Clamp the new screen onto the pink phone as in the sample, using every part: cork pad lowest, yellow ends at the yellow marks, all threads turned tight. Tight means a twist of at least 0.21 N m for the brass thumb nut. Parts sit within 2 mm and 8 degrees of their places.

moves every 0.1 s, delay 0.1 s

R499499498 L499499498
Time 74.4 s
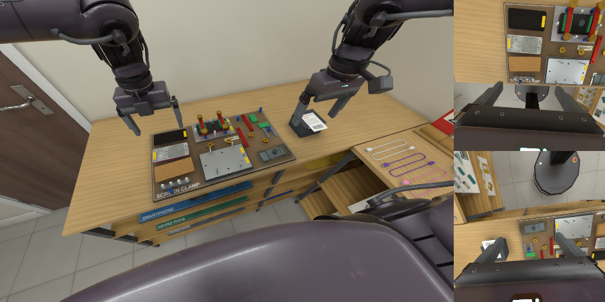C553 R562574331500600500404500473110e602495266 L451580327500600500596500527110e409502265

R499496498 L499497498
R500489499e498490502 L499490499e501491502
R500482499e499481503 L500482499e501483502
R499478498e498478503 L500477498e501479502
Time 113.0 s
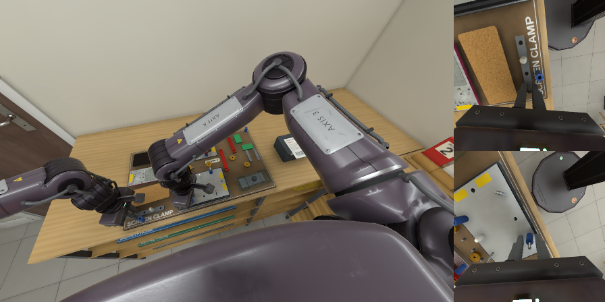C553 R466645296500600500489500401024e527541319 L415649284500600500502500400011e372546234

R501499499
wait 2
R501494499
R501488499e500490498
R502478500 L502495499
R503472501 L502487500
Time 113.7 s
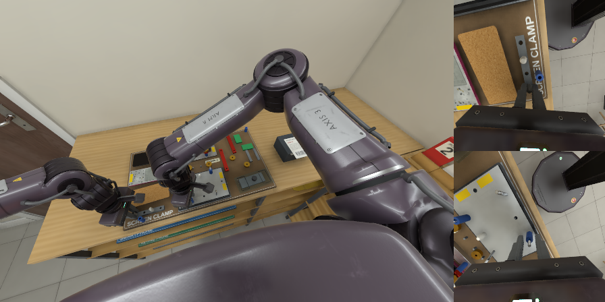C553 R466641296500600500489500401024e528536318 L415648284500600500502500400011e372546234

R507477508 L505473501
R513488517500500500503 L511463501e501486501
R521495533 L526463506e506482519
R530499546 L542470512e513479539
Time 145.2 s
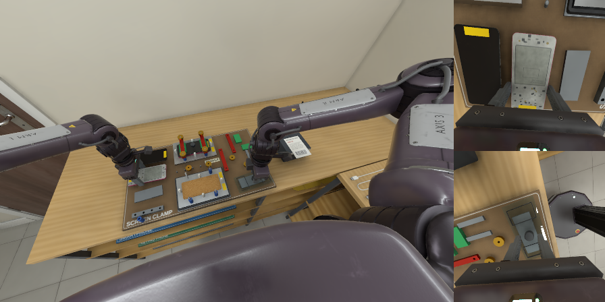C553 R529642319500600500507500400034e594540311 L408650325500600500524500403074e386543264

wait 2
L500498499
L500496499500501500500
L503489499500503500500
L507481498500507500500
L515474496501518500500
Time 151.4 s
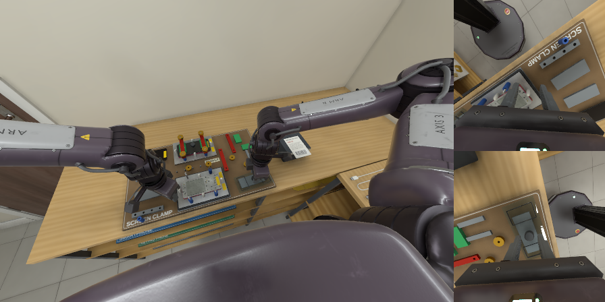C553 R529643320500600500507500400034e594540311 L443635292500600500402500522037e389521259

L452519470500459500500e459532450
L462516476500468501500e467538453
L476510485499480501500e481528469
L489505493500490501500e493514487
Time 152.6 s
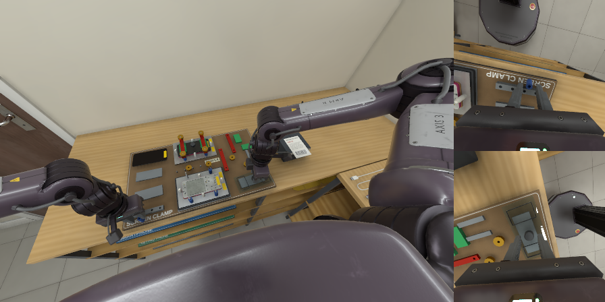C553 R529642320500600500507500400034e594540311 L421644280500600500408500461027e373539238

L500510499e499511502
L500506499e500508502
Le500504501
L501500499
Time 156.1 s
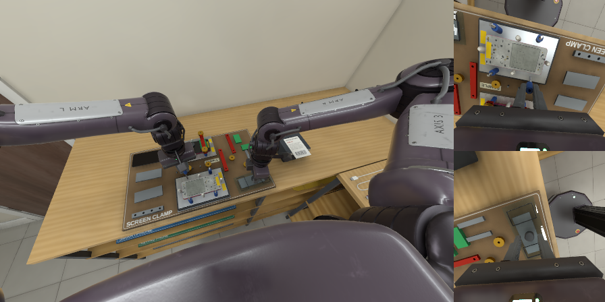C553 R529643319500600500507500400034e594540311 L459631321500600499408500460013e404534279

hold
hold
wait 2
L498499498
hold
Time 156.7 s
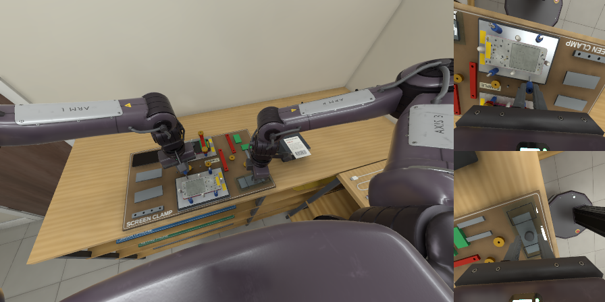C553 R529643319500600500507500400034e594540311 L458631321500600499408500460013e404534279

hold
hold
L500500499
L500501499
L499502499
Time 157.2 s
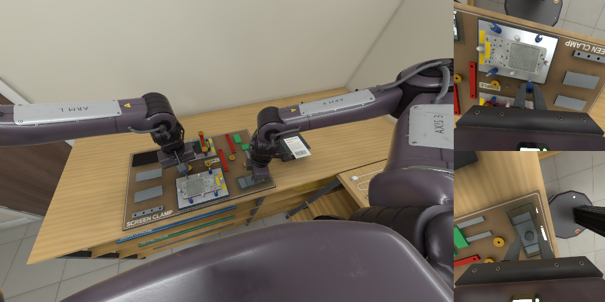C553 R529643319500600500507500400034e594540311 L458632321500600499408500461013e404535279

L499503499
L499503498
L500503498
L500504499
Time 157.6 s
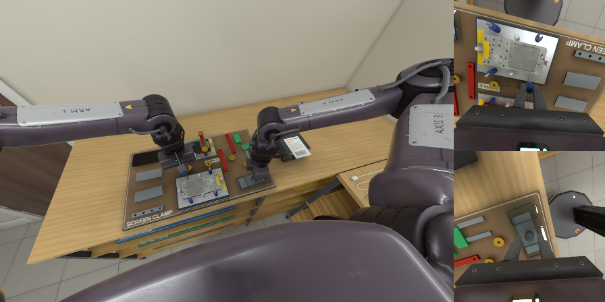C553 R529643319500600500507500400034e594540311 L458633321500600499408500461013e404535280

L499504499501500500500
L499504499
L499504498
L500503498
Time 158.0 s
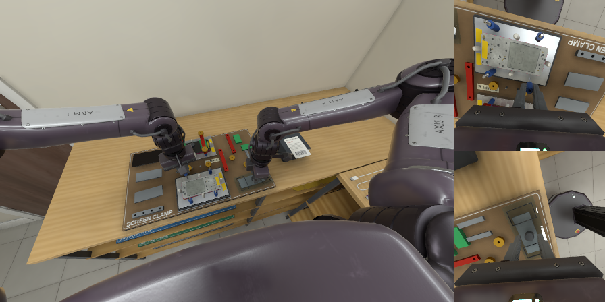C553 R529643319500600500507500400034e594540311 L458635321500600500408500461013e404537280

L501503498
L500503499
L499501500
L498501500
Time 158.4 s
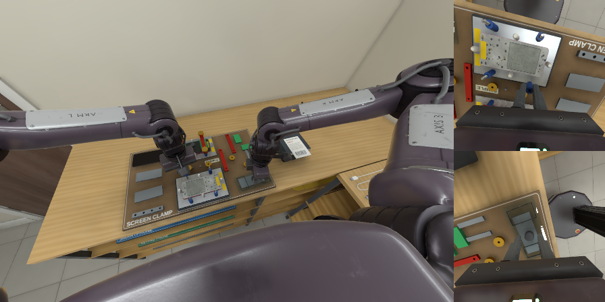C553 R529643319500600500507500400034e594540311 L458636321500600500408500461013e404537280

L499501498
hold
L501500499
L500500500
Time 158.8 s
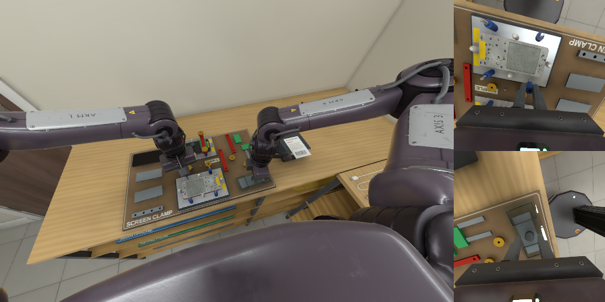C553 R529643319500600500507500400034e594540311 L458637321500600500408500461013e404537280

L498500499
L498501498
L500502498
L500504499
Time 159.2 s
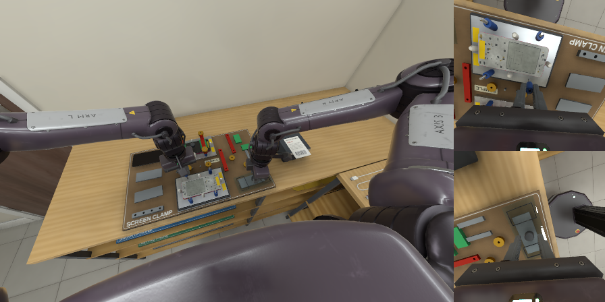C553 R529643319500600500507500400034e594540311 L458638321500600500408500461013e404538280

L500505499
L500504499
L500504499
L499504498
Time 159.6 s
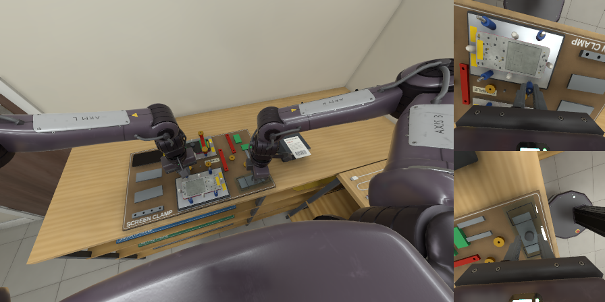C553 R529643319500600500507500400034e594540311 L458640321500600500408500460013e404539281

L499504498
L500505499
L500505499
L499505498
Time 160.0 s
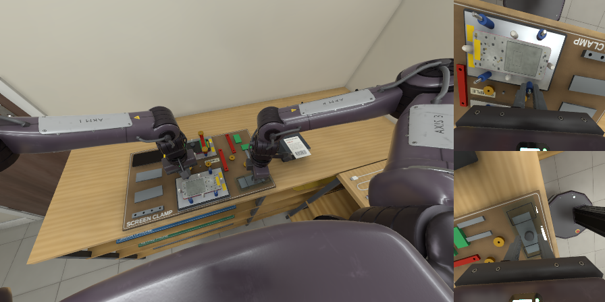C553 R529643319500600500507500400034e594540311 L458642321500600500408500460013e404541281

L499504499
L500504499
L500504499
L500503499500500500511
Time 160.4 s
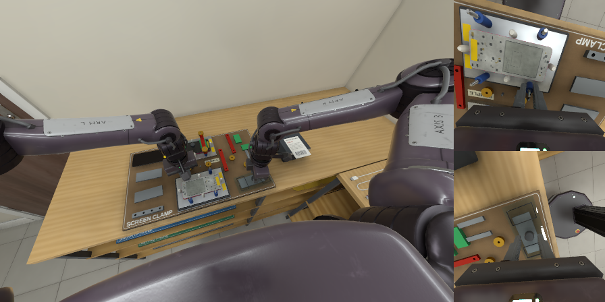C553 R529643319500600500507500400034e594540311 L458644321500600500408500461013e405542281

hold
hold
L499500498
hold
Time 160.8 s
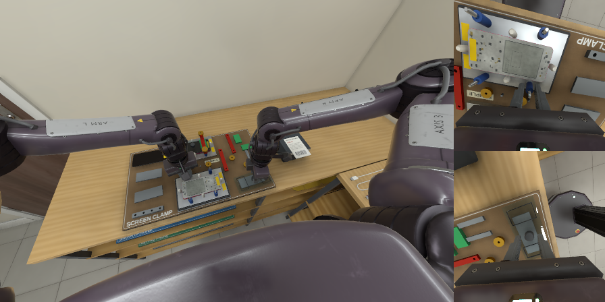C553 R529643319500600500507500400034e594540311 L458645321500600500408500461024e405542281

hold
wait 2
L500494499
L500488499
L499478499
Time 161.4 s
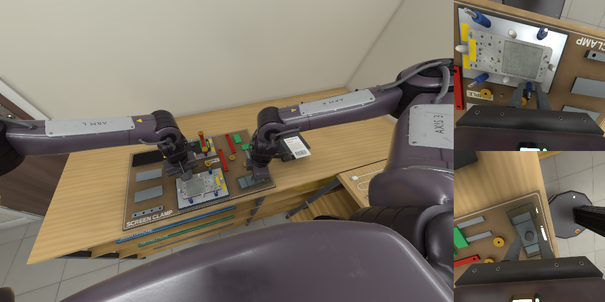C553 R529643319500600500507500400034e594540311 L458643321500600500408500461024e404541281

L497472500500498500500e497482495
L490478503500493500500e495486494
L480488509500486500540
L464496517500474500540
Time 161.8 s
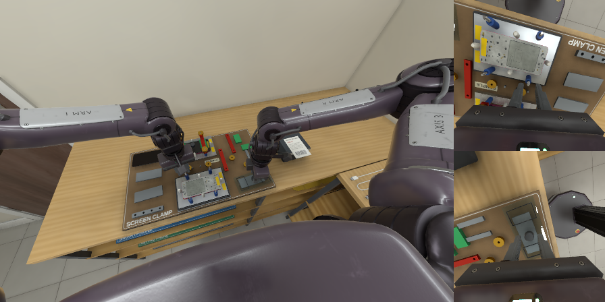C553 R529643319500600500507500400034e594540311 L455634322500600500411500454024e401535278

L450501523500464500540
L442506527500459500540
L438511529500456500540
L437517529500454500532
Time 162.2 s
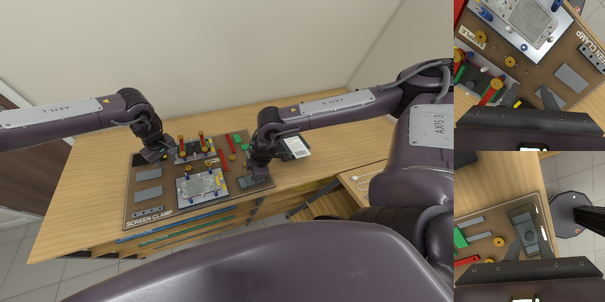C553 R529643319500600500507500400034e594540311 L433635334500600500450500413061e396541274

L439521529500455500500
L449521525500462501500
L460518519501470501500
L475511512501481501500
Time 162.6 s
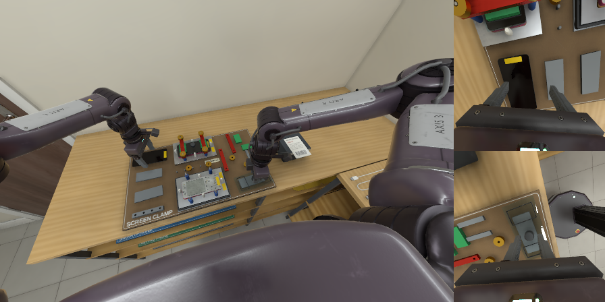C553 R529643319500600500507500400034e594540311 L408644346500600499511499401086e399550277

L488504505501491501500
L497500501
hold
hold
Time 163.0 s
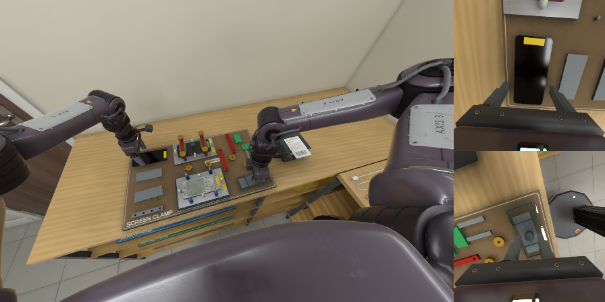C553 R529643319500600500507500400034e594540311 L403646348500600500524500403086e400551278

L500500499500500500500
hold
hold
hold
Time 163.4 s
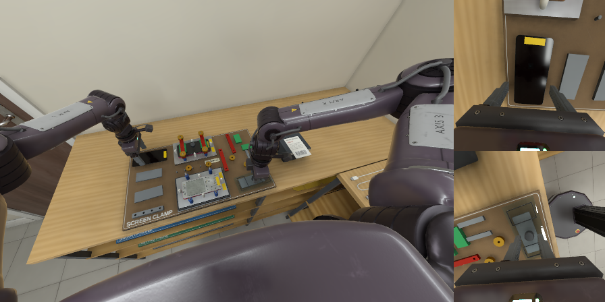C553 R529643319500600500507500400034e594540311 L403646348500600500524500403086e400551278

hold
L501499498
hold
L501499498
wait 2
L500499498
L500500497
L500506497
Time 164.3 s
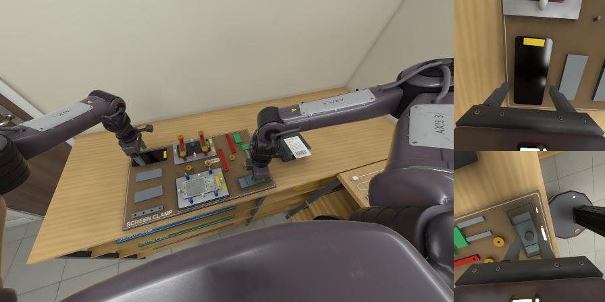C553 R529643319500600500507500400034e594540311 L403646348500600500524500403086e399551278

L501511498
L501510499
L500506499
hold
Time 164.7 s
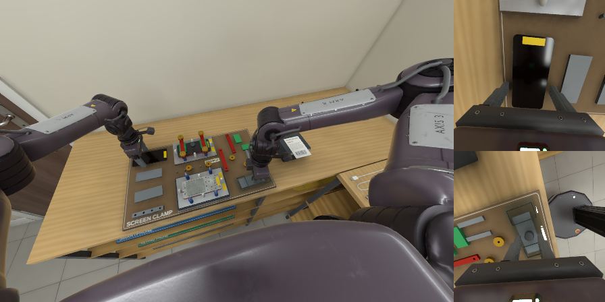C553 R529643319500600500507500400034e594540311 L403650348500600500524500403086e401554279

hold
L500499498500500500482
hold
hold
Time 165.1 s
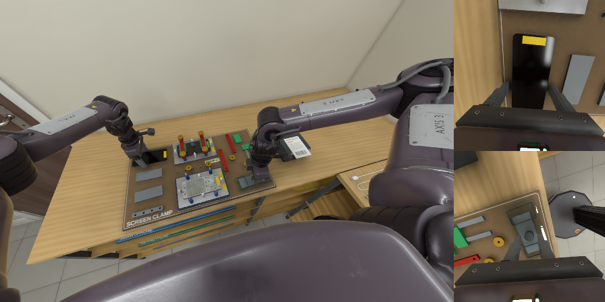C553 R529643319500600500507500400034e594540311 L403651348500600500524500403082e401554279

hold
hold
hold
L501499498500500500493
L501499498500500500504
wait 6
L500495498
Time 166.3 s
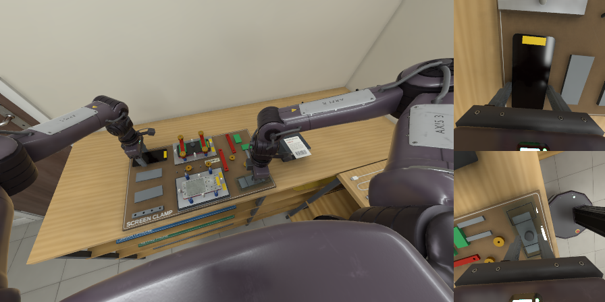C553 R529643319500600500507500400034e594540311 L403651348500600500524500403073e401554279

L502488497
L509475493e495484497
L519464487e492478492
L534462479e491474491
